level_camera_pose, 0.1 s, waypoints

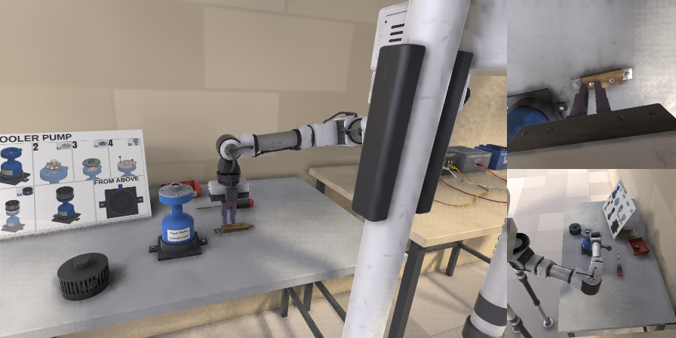R -61 403 750, 0 100 0, 95 0 31, 14. Base. Camera 441, 1 31 95, 100 -4 0
R485601438500600500595500531014 B500500500

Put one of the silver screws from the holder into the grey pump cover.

R485604437500600500595500531014 B499500500
